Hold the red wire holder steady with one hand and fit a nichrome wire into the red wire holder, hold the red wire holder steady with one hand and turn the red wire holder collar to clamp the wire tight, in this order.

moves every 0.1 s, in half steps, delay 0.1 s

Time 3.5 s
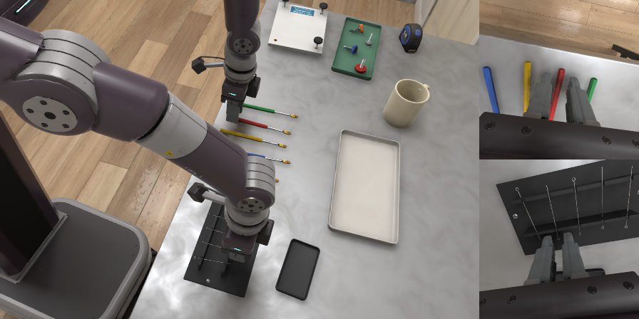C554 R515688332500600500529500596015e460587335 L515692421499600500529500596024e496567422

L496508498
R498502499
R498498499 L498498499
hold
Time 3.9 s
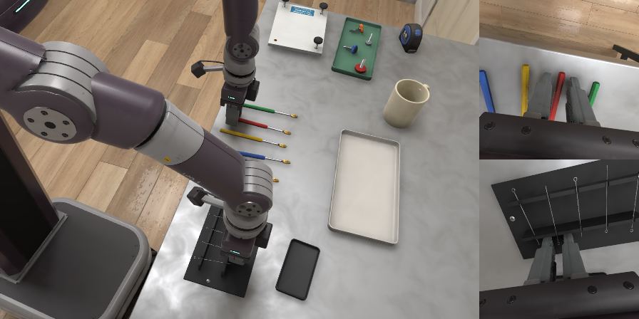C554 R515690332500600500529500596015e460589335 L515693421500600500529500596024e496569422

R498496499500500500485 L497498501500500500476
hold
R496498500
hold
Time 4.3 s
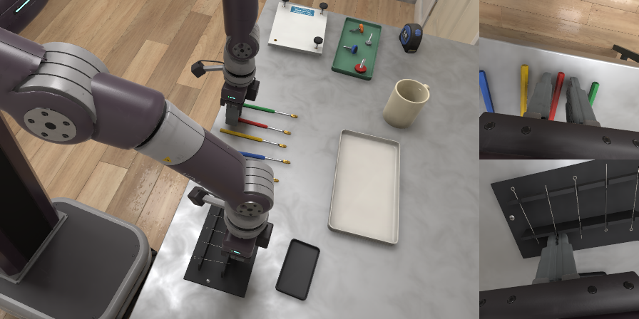C554 R515689332500600500529500596002e460589335 L515693421499600500529500596024e496569422

hold
hold
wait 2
R498478499 L497478497
R498462499500500496500 L495462496499502497500
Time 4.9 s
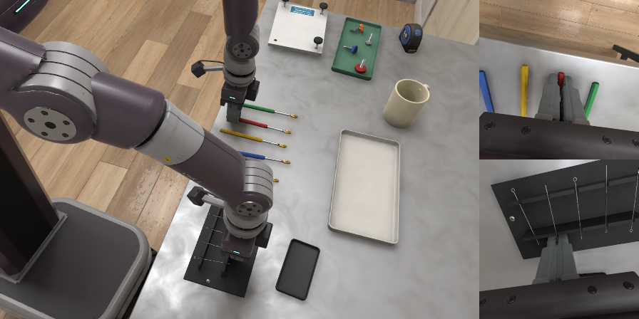C554 R515689332500600500529500596002e460587335 L515693421499600500529500596008e496567422

R497458501500500491500 L490460489500502491500
R495464502500500485500 L482466481498502484500
R497466501499500482500 L479468479499504482500e453472488
R499464502499500478500 L474464475496504479500
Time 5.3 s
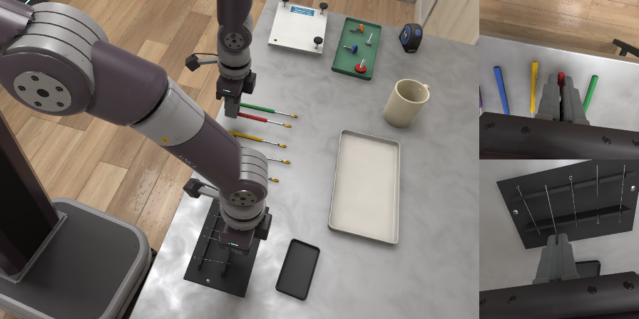C554 R515681332509600500529498596002e461572335 L513685419508600499530498595008e491559420

R498456504498498471500 L465458465494506473500
R498450505498498466500 L459454455492508470500
R499448506499500464500 L455454449488508468500
R502452505500500467500e452472505 L456460443484508473500e484486482
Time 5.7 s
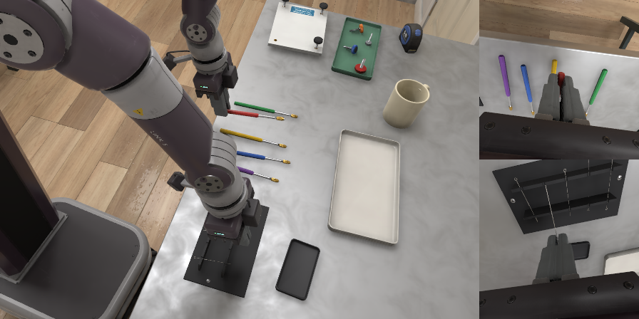C554 R516672333531595499527492596002e457558336 L506676410528596494534496594008e483551413

R501456503499500469500 L458472437481510483500e475492467
R498460504500500471500 L460480434481510489500
R498462504501498474500 L461482436480510491500
R499462502500500476500 L463486437480512491500
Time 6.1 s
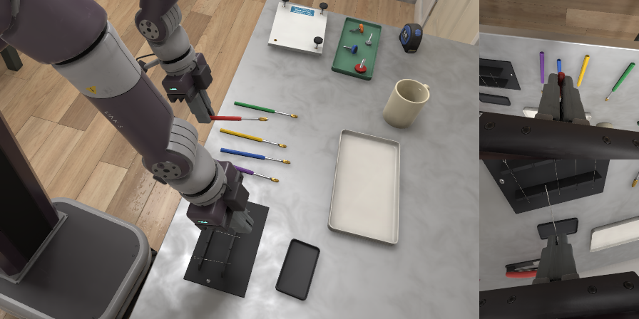C554 R516663334552585498525487596002e449553337 L497670397539590480540503592008e478549406

R499458502497500477500 L464486438479512493500
R500438511499498478500 L457484430475512491500
R500416515504496477500 L449480418472514489500
R500400515504496482500 L446478410472516489500
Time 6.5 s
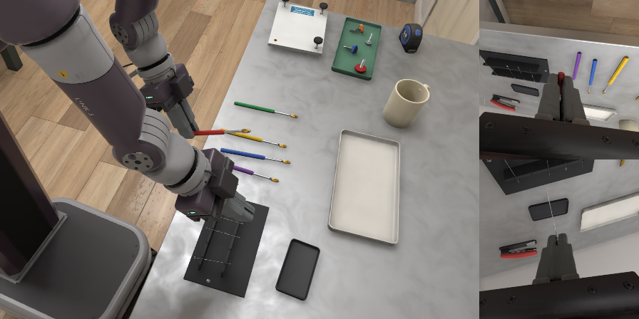C554 R517651336566575499521483596002e443544338 L489667382543582462548514586008e472552397

R501396513504496491500 L448478411472516489500
R502398514504496495500 L452480421474514490500
R503400517504496495500 L458482433477514492500
R499420517502496495500 L471486452483510494500
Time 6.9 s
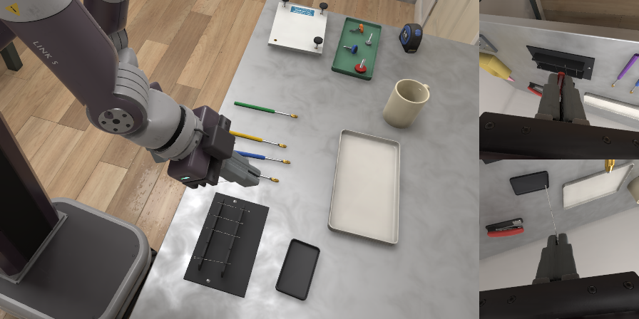C554 R517629339572569503517478596002e435529338 L479662364544570443558526577008e462555386

R491446516502496495500 L481492469488506497500
R484476515502496496500 L488496483
R484502510 L494498495498502499500
R489510506501498498500
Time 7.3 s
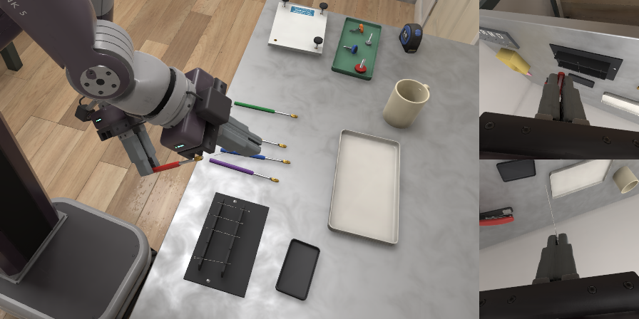C554 R515620342574567506513476596002e431524339 L475660357543565437562530573008e459556384

hold
hold
hold
hold
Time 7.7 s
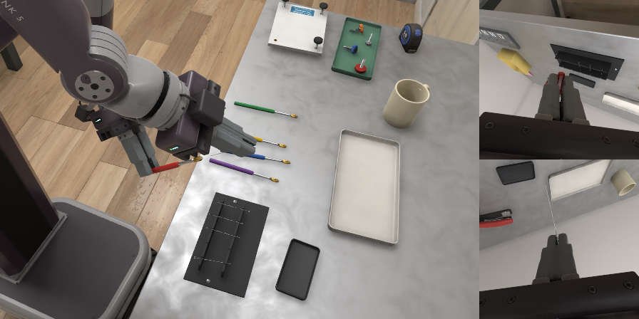C554 R514621342575566507513476596002e431525339 L476661358543564437562530573008e460556384

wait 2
R498498504 L500500500
hold
L499498502
hold
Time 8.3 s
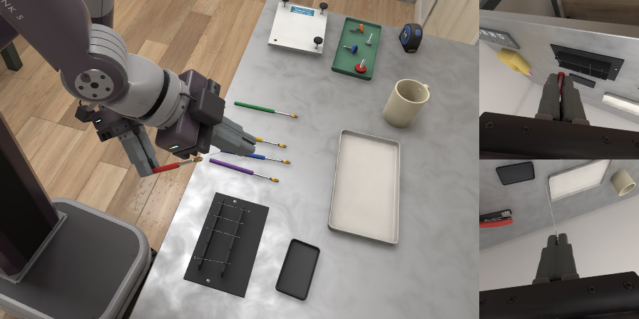C554 R514621343575566507513476596002e431525339 L476661357543564437562530573008e460556384

hold
hold
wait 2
R493508506
R487516509501500498500
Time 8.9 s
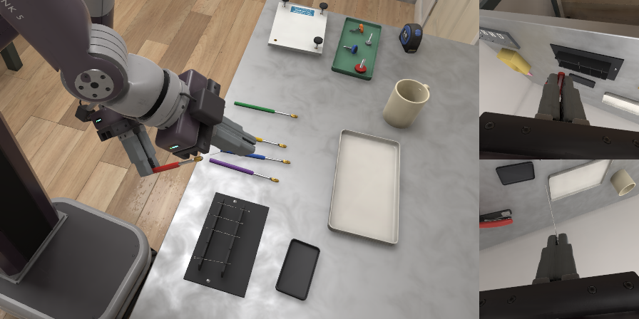C554 R514622343574566507513476596002e431525339 L476661358543564437562530573008e460556384

R488514508
R489510506
hold
hold
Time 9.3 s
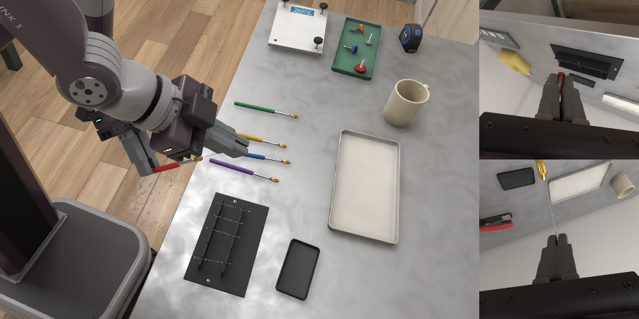C554 R512624344575566507513475596002e432527340 L476661358543564437562530573008e460556384

hold
R497498501
R495500502
R495502502
R495502502
hold
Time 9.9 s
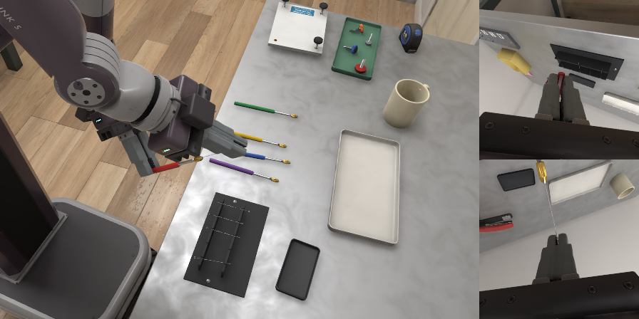C554 R511625344575566507513475596002e432527340 L476661358543564437562530573008e460556384

R495500502
R495502502
R494504504
R494504504
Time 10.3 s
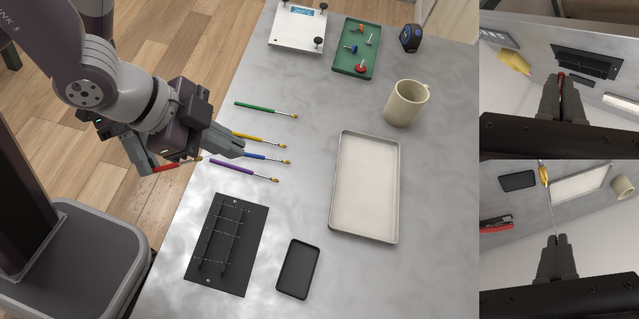C554 R510625344575566507513475596002e432527340 L476661358543564437562530573008e460556384

R492504503
R492502503
R495502502
R495502502
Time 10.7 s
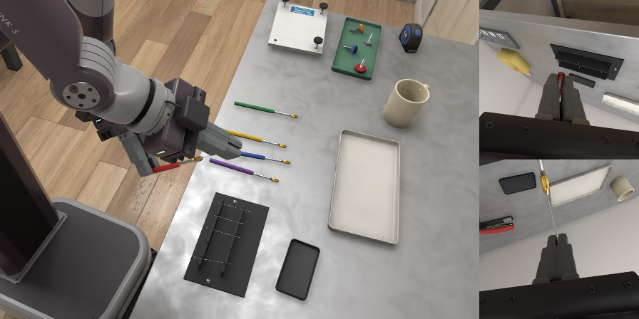C554 R509626345575566507512475596002e432528340 L476661358543564437562530572008e460556384

R495502502
hold
R495500502
R495502502
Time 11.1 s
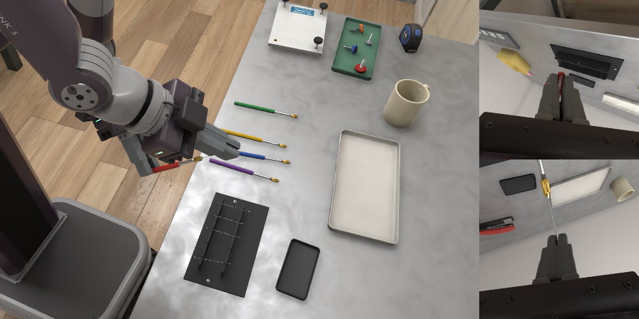C554 R509627345575566507513475596002e432528340 L476661358543564437562530572008e460556384

R497498501
hold
hold
hold
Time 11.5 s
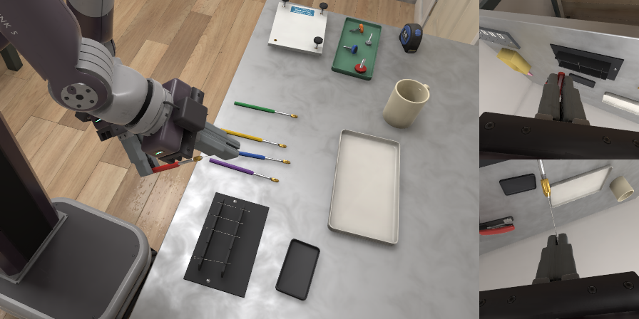C554 R509627345575566507513475596002e432528340 L476661358543564437562530572008e460557384

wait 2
R497498501500500500534 L497498501
L499500502501502498500
R494498499504502506500 L506502507503506493500
R490498498509504513500 L513506515506510487500
R486500498516504518500 L523510521508514482500
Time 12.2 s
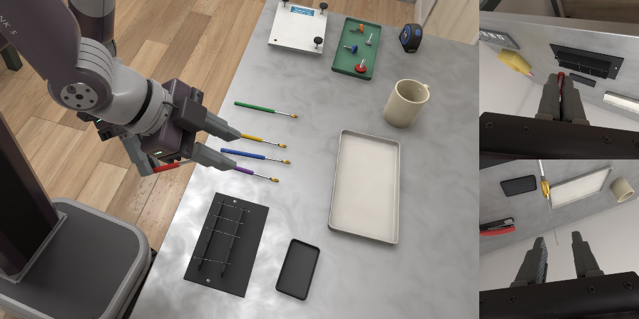C554 R508627345573568508514474595036e431527340 L477661359543564436566526571008e462558386

R482502496521504522500 L531512525512520474500
R482502496523502526500 L536510527512522473500
R481504498525500527500 L539506526512522473500
R481506498526498525500 L540502523513522471500
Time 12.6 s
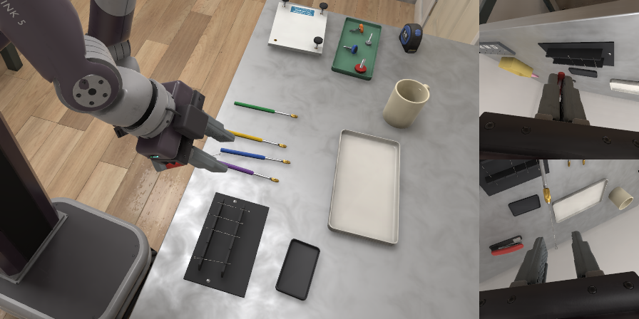C554 R505627344560578518522462590036e436521335 L484664364545561435579507561008e470562395

R480508500527496523500 L539502520513522471500
R481508503530494522500 L540498518512522473500
R483508503530492520500 L543494517511522472500
R485510504531490518500 L542492514511522472500
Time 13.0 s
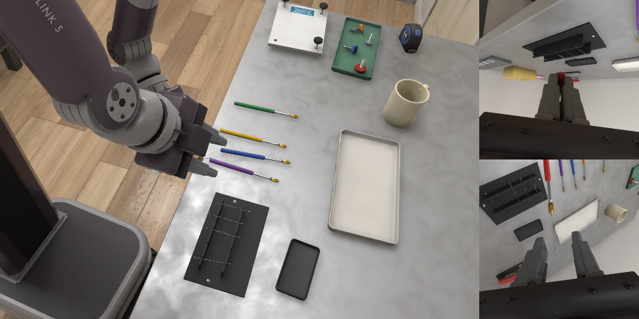C554 R501629344546581536527449582036e444520328 L494664368547557433587483547008e475563405

R484510506531488518500 L542492514512522473500
R486510507530486516500 L543488511513522471500
R489508506529484513500 L542484508512520473500
R491506505524486511500 L533484504510516478500
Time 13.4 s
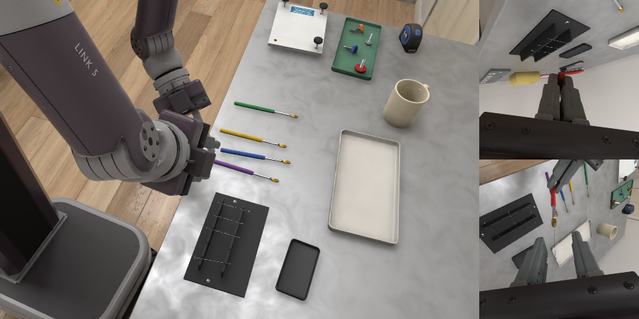C554 R499632345531576557528435571036e449527320 L503662371547554430587461529008e478562412

R492504503516490507500 L523488504507512484500
L510492502
R497500503503498499500 L502496501499502497500
hold
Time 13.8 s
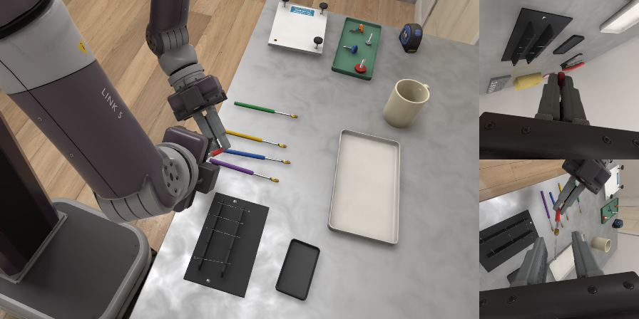C554 R498632346524571566527430566036e451531318 L508660372547552429585451521008e479562414

hold
R498498499
hold
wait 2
R497498501490470474500
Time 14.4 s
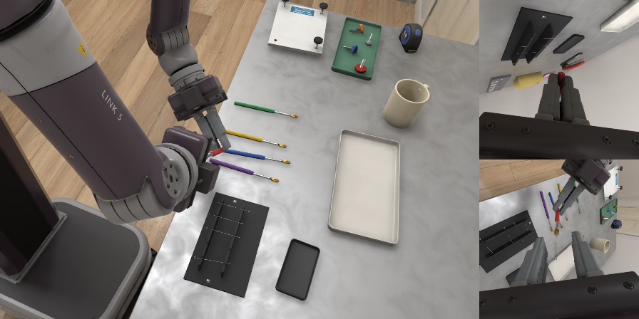C554 R498633346524571566526429566036e451531318 L508660372547552429585451521008e479562414

R497498501479440444500
R498498499474428431500
R498498499473426429500
R498498499473422429500
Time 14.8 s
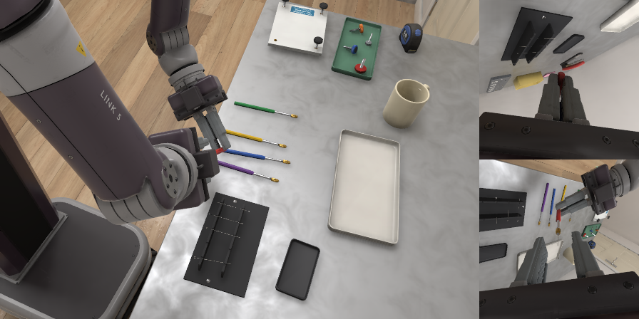C554 R498632346524571567459445573036e451531318 L508660372547552429585451521008e479562414

R497498501472424430500
R497498501476434437500
R497498501480444447500
R498498499486464467500
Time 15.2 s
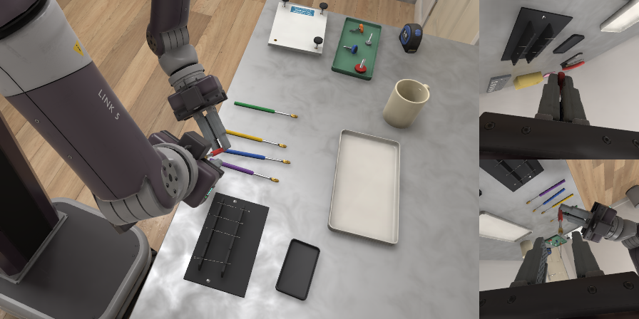C554 R498633346524571567411488544036e450532318 L508660372547552429585451521008e479562414

R497498501494484484500
hold
hold
R498498499
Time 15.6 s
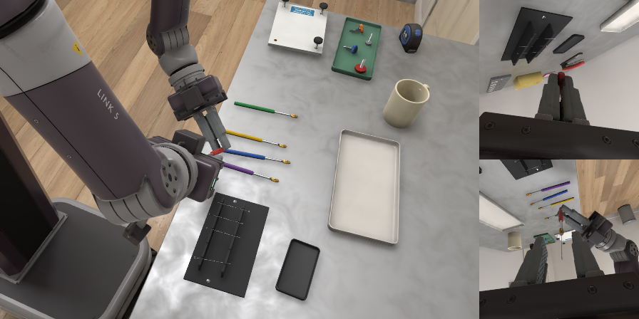C554 R498632346524571567408495538036e450532318 L508660372547552429585451521008e479562414

hold
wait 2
R496510509499498502489
R496520518499498502482
R500522520
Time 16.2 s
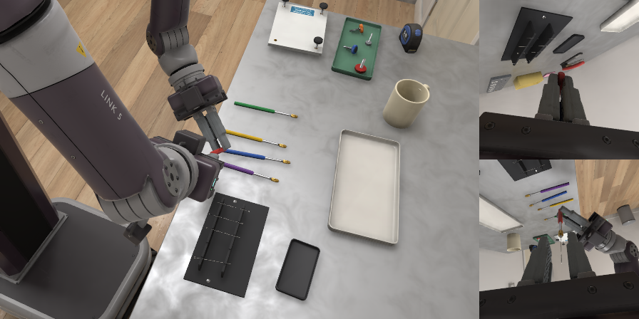C554 R498635348523571567407495537018e451533319 L508660372547552429585451521008e479562414

R501522518
R500518515
R501512513
hold
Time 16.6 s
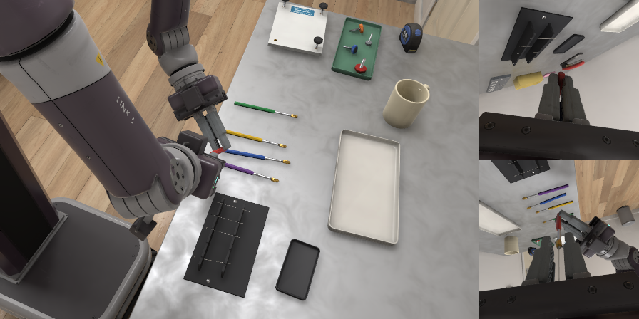C554 R498639351523571567407494537018e453537321 L508660372547552429585451521008e479562414

R498500504498500499497
hold
R497498501500500500483
R496498498
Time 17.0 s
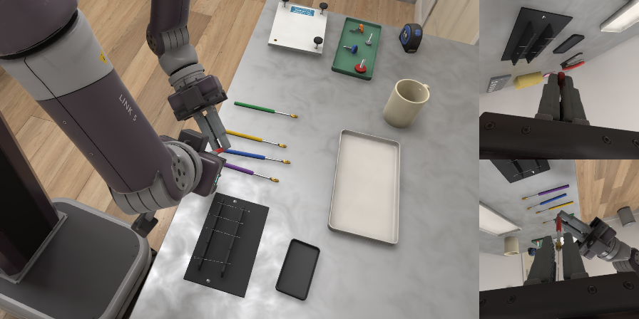C554 R499639352523572566407495537007e453537322 L508660372547552429585451521008e479562414

hold
hold
R498498499502504505500 L499498502500500500500
R497498501511532529500
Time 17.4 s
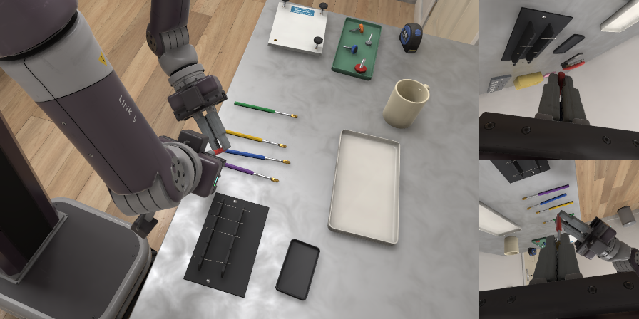C554 R499639352523571566408493539007e453537321 L508660372547552429585451520008e479562414

R497498501520562557500
R498498499526574569500
R496498498527576571500
R496498498527578571500
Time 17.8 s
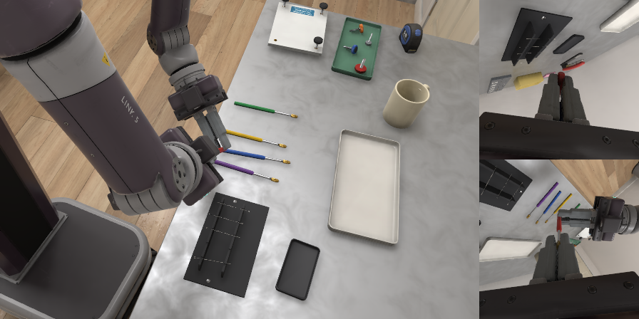C554 R499639352523571567452449571007e454536321 L508660372547552429585451520008e479562414

R496498498525576571500
R498498499525576571500 L497498501500500500500
R498498499526578573500
R496498498525578571500
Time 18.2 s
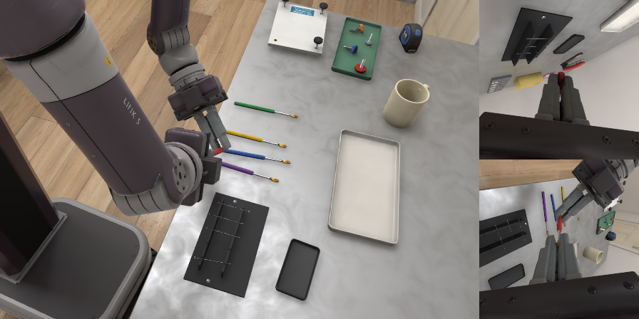C554 R499639352522571567529430565007e455536321 L508660372547552429585451520008e479562414

R496498498523572565510
R498498499514546542500
hold
R497498501
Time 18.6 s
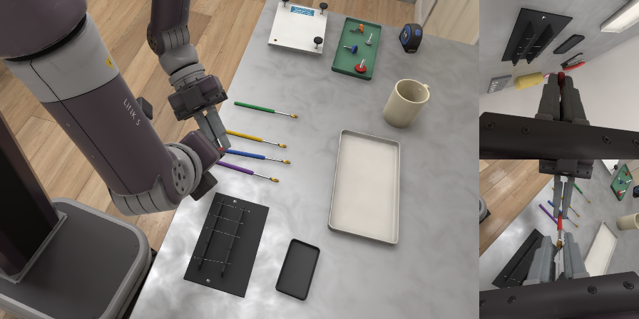C554 R499639352523571566570440540017e455536321 L508660372547552429585451520008e479562414

R497498501498494495500
R497498501489468471500
R497498501479440444500
R498498499476426432500
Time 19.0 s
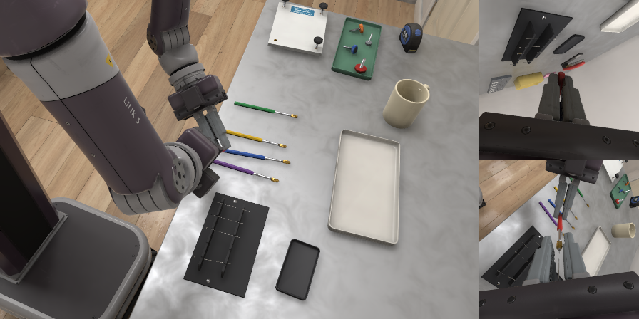C554 R499639352523571566544432558017e455536321 L508660372547552429585451520008e479562414

R497498501475424429500
R497498501475424429500
R497498501474424431500
R496498498472424430500
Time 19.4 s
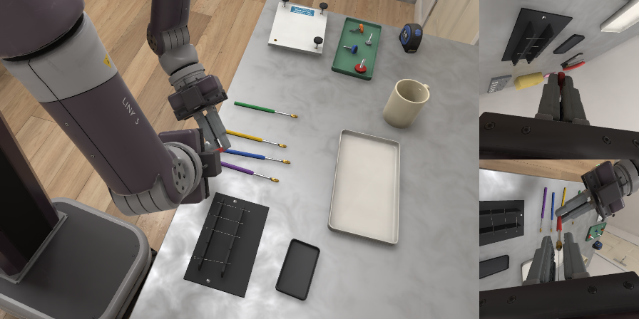C554 R498639352522571567467441574017e454536321 L508660372547552429585451520008e479562414

R498498499475426429500
R498498499475424429500
R498498499474424431500
R497498501473424429500
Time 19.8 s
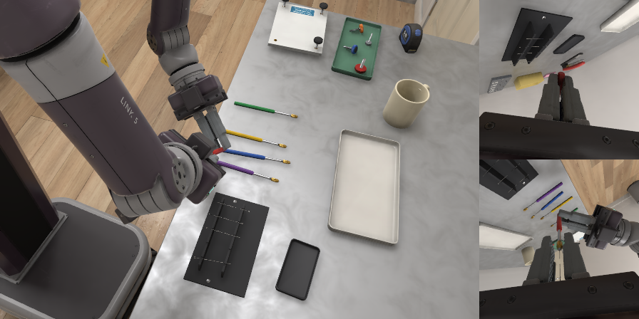C554 R499639352522571567411486544017e453537321 L508660372547552429585451520008e479562414

R497500501473424429500
R497498501475424429500
R496498500474424431500
R498498499475424429500
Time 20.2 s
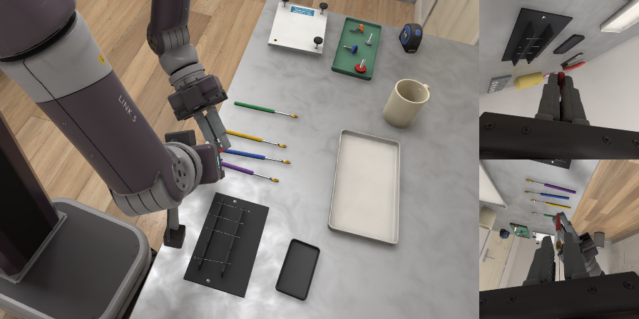C554 R498639352522571566410541487017e452537322 L508660372547552429585451520008e479562414

R498498499475426429500
R497498501475426429500
R497498501475424429500
R497498501474424431500
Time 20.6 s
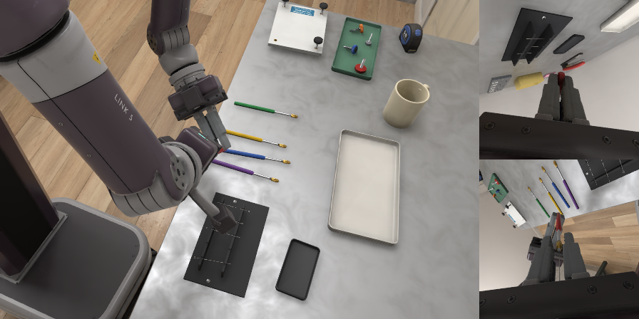C554 R498639352523571566464569438017e450539322 L508660372547552429585451520008e479562414

R498498499474426431500
R498498499475424429500
R498498499475424429500
R496498500475424429500
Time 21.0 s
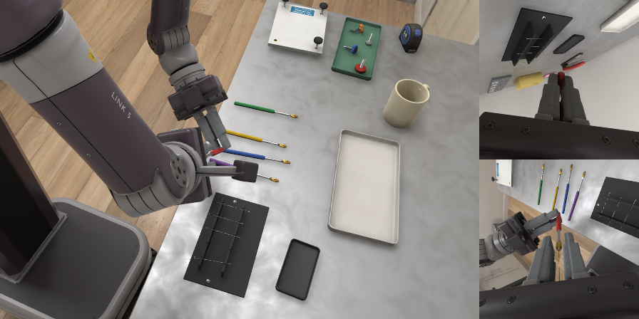C554 R499639352523571566540555427017e448540323 L508660372547552429585451520008e479562414

R497498501477430435500
R497498501486456458500
hold
hold
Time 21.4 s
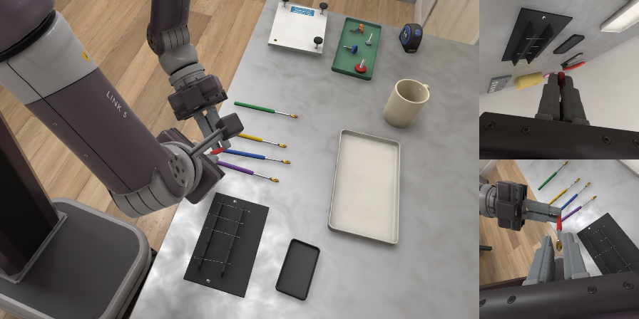C554 R498639352523571566576529442017e447541323 L508660372547552429585451520008e479562414

R498500499500500500483
hold
hold
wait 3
R497498501509530528500
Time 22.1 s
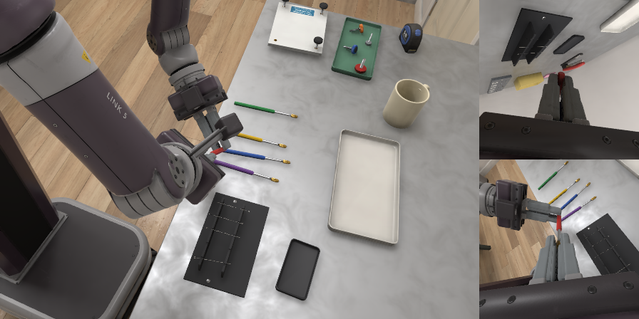C554 R499639352523571566576529442007e447541323 L508660372547552429585451520008e479562414

R497498501520560557500
R498498499523570565500
R498498499523572565500
R498498499523572565500
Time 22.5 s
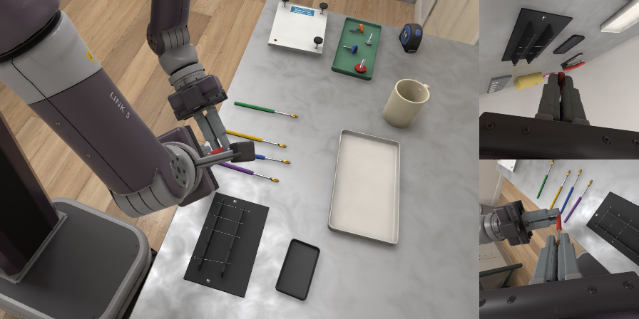C554 R499639352522571567529560426007e449539322 L508660372547552429585451520008e479562414

R497500501523572565500
R497498501523572565500
R498498499523570565500
R498498499523570565500
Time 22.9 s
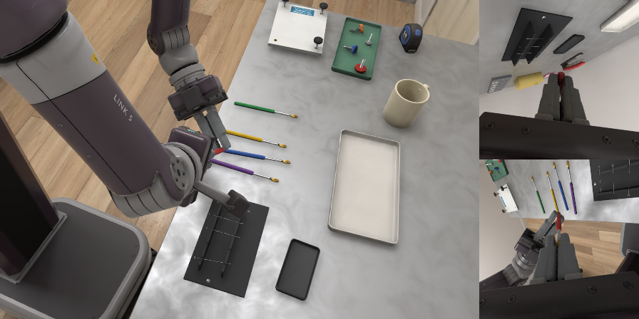C554 R498639352523571567456569442007e451538322 L508660372547552429585451520008e479562414

R498500499523570565500
R498500499522572567500
R497498501522572567500
R497498501521570564500
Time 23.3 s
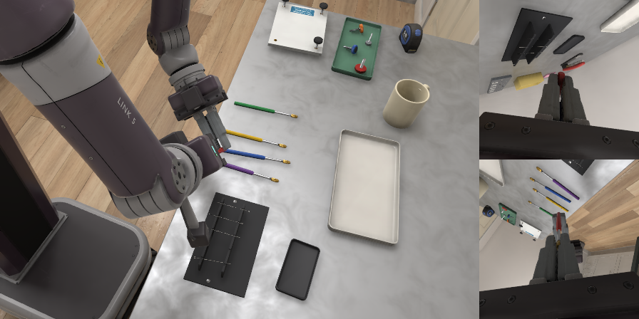C554 R499639352523571567409539490007e452537321 L508660372547552429585451520008e479562414

R496498500523570565500
R496500498524572568500
R498500499524570568500
R498498499523570565500
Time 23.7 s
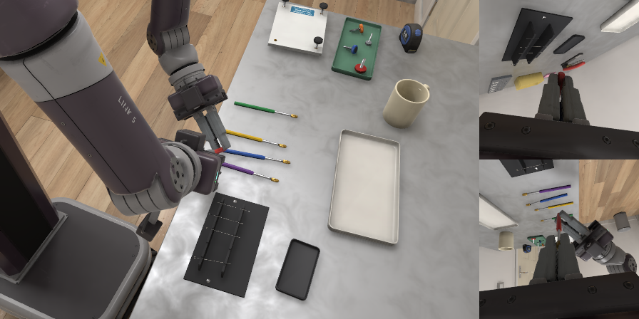C554 R499639352523571566411488544007e453537321 L508660372547552429585451520008e479562414

R497498501523570565500
R497498501523570565500
R497498501523570565500
R497500501525572566500
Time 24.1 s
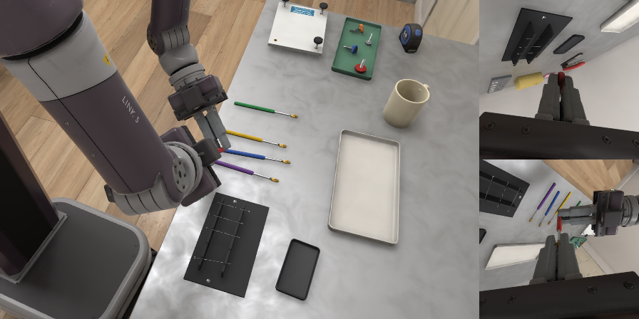C554 R499639352523571566462444573007e454536321 L508660372547552429585451520008e479562414

R498500499525572566500
R496500498523572565500
R498498499522568563500
R497498501520564557500
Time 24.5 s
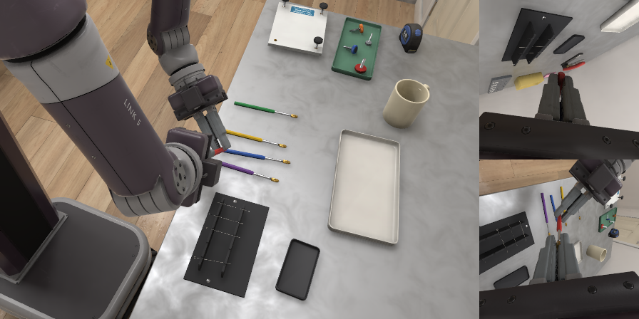C554 R499639352523571567533430563007e455536321 L508660372547552429585451520008e479562414

R497498501518556552500
R497498501515546544500
R498500499511536534500
R498500499505520518500
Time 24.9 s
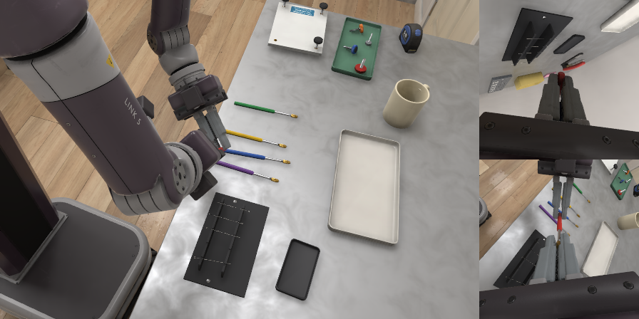C554 R499639352523571567576445533007e455536321 L508660372547552429585451520008e479562414

hold
R496498500
hold
R497498501500500500510
